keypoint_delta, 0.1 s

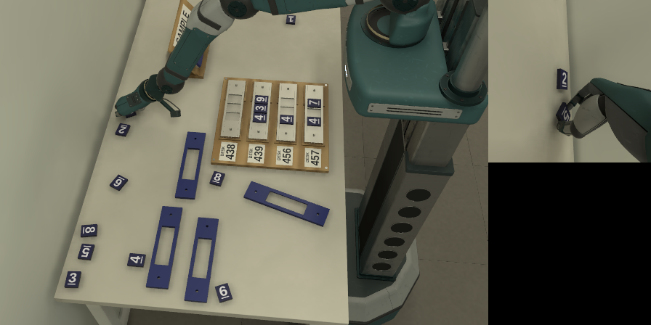R -343 1195 1043, -25 82 51, -91 -1 -42, 16, tips 14 25 124, 15 67 125, 7 44 66. Base. Camera 1989, 0 81 58, 100 0 0

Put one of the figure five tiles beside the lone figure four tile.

R512511492464481510492482520t502506498i501494499m500500499 B500500500
